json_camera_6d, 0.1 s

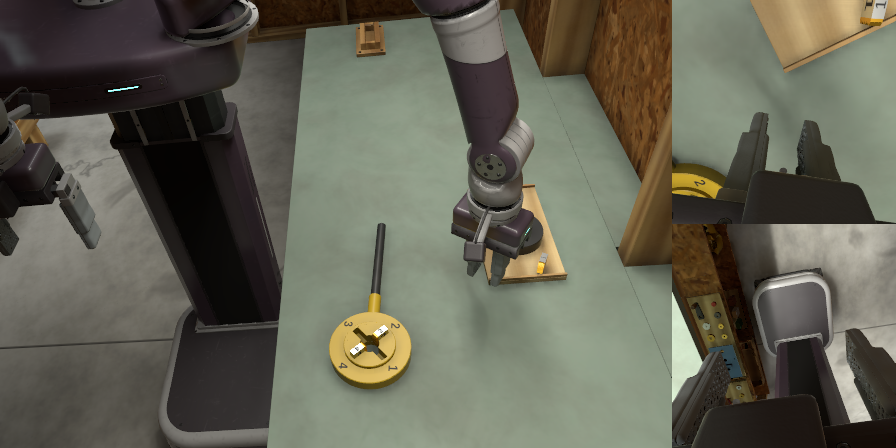R -344 16 700, 11 69 72, -99 8 7, 94. L 219 67 855, 11 70 71, 80 36 -47, 26. Base. Camera 757, -11 -69 -71
{"right": {"position": [-0.344, 0.016, 0.700], "rotation": [0.009, 0.720, -0.694, -0.994, 0.080, 0.070], "gripper": 0.094}, "left": {"position": [0.219, 0.067, 0.855], "rotation": [0.586, -0.621, 0.520, 0.803, 0.361, -0.474], "gripper": 0.026}, "base": [0.000, 0.000, 0.000]}

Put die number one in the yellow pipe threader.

{"right": {"position": [-0.343, 0.016, 0.700], "rotation": [0.009, 0.719, -0.695, -0.994, 0.080, 0.070], "gripper": 0.094}, "left": {"position": [0.277, 0.042, 0.870], "rotation": [0.517, -0.655, 0.551, 0.848, 0.305, -0.433], "gripper": 0.026}, "base": [0.000, 0.000, 0.000]}
